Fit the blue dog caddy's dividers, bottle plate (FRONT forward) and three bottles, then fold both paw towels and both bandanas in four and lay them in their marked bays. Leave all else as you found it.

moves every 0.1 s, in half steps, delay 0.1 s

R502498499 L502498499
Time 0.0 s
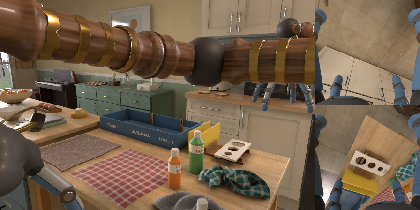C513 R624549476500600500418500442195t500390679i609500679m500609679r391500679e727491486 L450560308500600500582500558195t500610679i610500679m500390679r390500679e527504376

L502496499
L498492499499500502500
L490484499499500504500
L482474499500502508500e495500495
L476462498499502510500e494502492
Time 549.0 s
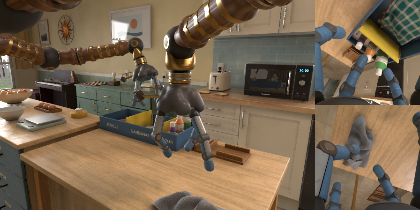C513 R514564399500600500584500554047t500465679i616500677m500532678r384500677e538463302 L497556525534590473431543558140t500648655i570500679m500488679r430500679e371506527

L523510529492488492500
L519516524494490492500
L514518518497492495500
L510520515499496498500
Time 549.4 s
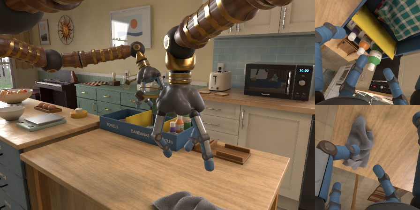C513 R514564399500600500584500554047t500465679i616500677m500532678r384500677e538463302 L503559531540587471429550550140t500648655i570500679m500488679r430500679e374510526

L508522510
L506524508
L504524507
L500524506
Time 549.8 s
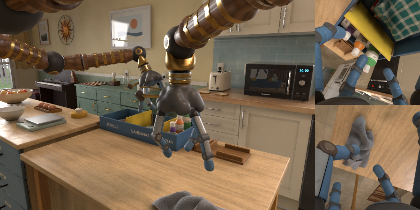C513 R514564399500600500584500554047t500465679i616500677m500532678r384500677e538463302 L506564534541586471429550549140t500648655i570500679m500488679r430500679e376512524

L500524506
L501526504e512502495
L501526504
L500524506
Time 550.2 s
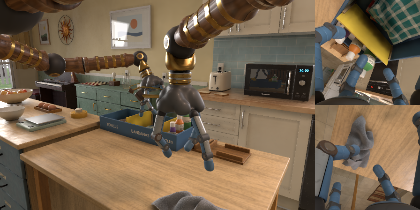C513 R514564399500600500584500554047t500465679i616500677m500532678r384500677e538463302 L506569535541586471429550549140t500648655i570500679m500488679r430500679e377513523

L501524504
L501522504
L501518504
L499512502
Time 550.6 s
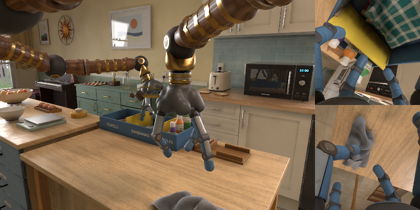C513 R514564399500600500584500554047t500465679i616500677m500532678r384500677e538463302 L507575536541586471429550549140t500648655i570500679m500488679r430500679e379515522

L498506501
L496502499
hold
hold
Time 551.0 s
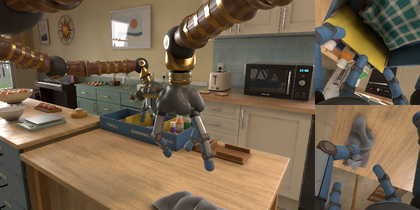C513 R514564399500600500584500554047t500465679i616500677m500532678r384500677e538463302 L508577537541586471429550549140t500648655i570500679m500488679r430500679e379516521

hold
L498500499
L498504499
L498510499
L496514499
